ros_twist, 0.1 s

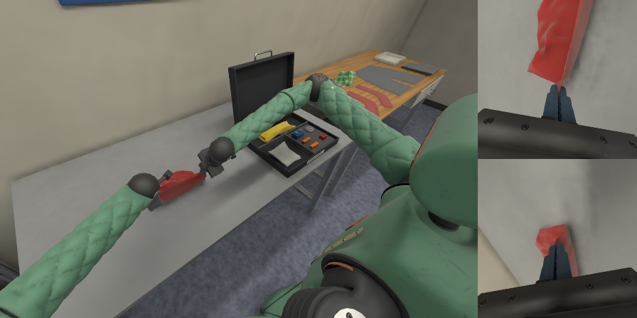R 711 108 97, 49 13 -86, -87 0 -50, 1. L 711 335 97, 50 -12 -86, -87 0 -50, 2. Base. Camera 144 409 772, 54 -48 -69, -64 -77 4

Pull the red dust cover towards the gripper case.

right_twist: {linear: {x: -0.075, y: -0.007, z: -0.066}, angular: {x: 0.01, y: -0.28, z: 0.00}}
right_gripper: {position: 0.001}
left_twist: {linear: {x: -0.080, y: 0.000, z: -0.068}, angular: {x: 0.00, y: -0.24, z: 0.00}}
left_gripper: {position: 0.006}
cmd_vel: {linear: {x: 0.000, y: 0.000}, angular: {z: 0.00}}
